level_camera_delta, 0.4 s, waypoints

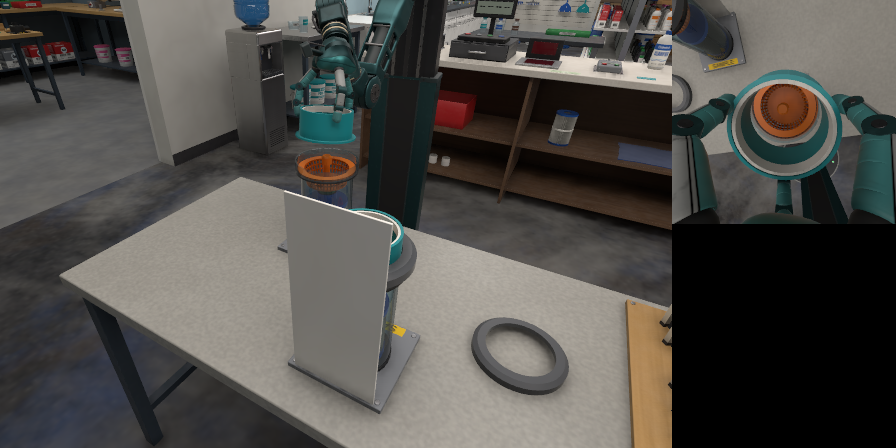R -16 274 894, -13 95 -29, -33 24 92, 117, tips 0 -67 153, 58 33 153, -58 33 153. Base. Camera 620, 1 54 84, 100 -1 0

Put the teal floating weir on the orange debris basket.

R503532488501500500485t500523500i469482498m531482498
